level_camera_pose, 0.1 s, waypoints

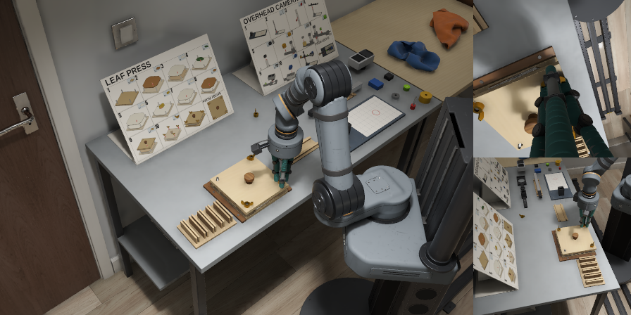R 148 1197 1094, 0 100 0, 87 0 -49, 17. Base. Camera 2057, 1 71 71, 100 -1 0
R537799524500600500587500451017 B500500500

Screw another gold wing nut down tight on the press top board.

R537799524500600501535501406009
